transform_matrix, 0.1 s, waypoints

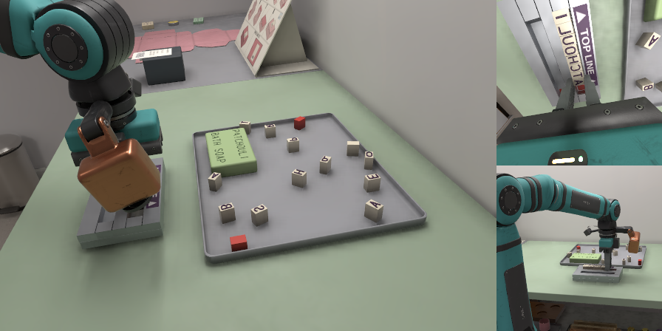R 547 -43 42, 0 0 -100, 97 25 0, 19. Camera 769 -464 349, -10 85 -52, 99 7 -8
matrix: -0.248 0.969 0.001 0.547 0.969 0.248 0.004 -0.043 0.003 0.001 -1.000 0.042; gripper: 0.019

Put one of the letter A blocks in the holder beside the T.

matrix: -0.249 0.968 -0.002 0.548 0.968 0.249 0.000 -0.043 0.001 -0.002 -1.000 0.042; gripper: 0.026
